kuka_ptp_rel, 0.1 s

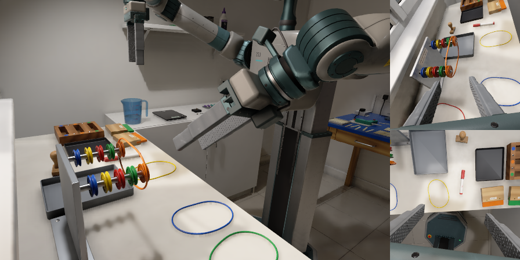R joints 116 13 -97 75 -65 96 -119, 643 -25 368, 0 0 -100, 0 -100 0, 128. L joints -48 102 45 97 132 -49 -70, 626 451 250, 47 -58 -67, -87 -43 -24, 60. Torso joints 727. Camera 798 847 413, -38 -87 -31, -92 39 4

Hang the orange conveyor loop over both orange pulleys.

END
